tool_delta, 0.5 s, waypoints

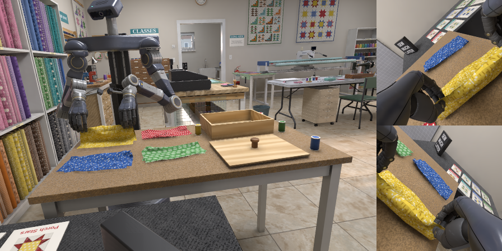R -509 288 1012, 3 100 -9, 29 -10 -95, 0, tips 16 41 122, 21 56 124, 4 57 125, -13 54 122, -28 56 110. L -320 288 1042, 0 100 -10, -2 10 100, 0, tips 16 -43 121, 20 -57 124, 4 -57 124, -13 -54 122, -28 -56 109. Base. Camera 360, -1 28 96, 100 5 0

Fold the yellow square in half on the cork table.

R504469522500500500499t500503499i500497499m500499499r500500500l500500500 L504531521500500500500t500499500i500502499m500500500r500500500l500500500 B500500500
